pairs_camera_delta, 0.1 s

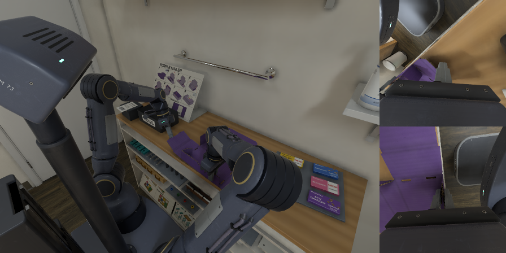R 94 207 773, -1 78 62, -71 43 -56, 9. L -95 54 967, 28 90 34, 2 -36 93, 0. Base. Camera 1433, -3 -82 -58

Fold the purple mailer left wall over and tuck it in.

R: position x=-3 y=+0 z=+3 rotation rx=-1.2 ry=+0.2 rz=-1.1 grip=-9 | L: position x=+11 y=-7 z=-19 rotation rx=-2.4 ry=-7.8 rz=-2.6 | base forward=+0 left=+0 turn_left=+0.0
